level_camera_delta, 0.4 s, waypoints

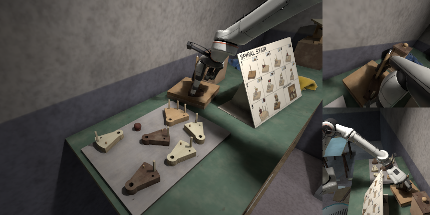R 158 418 805, -28 96 9, 24 -2 97, 110, tips 21 2 177, 33 136 178, 9 131 178, -14 58 91, -31 56 82. Base. Camera 1349, 0 56 83, 100 1 0

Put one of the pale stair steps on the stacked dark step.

R507406513499503497498t500500500i500495500m500500500r500499502l500500502 B500500500
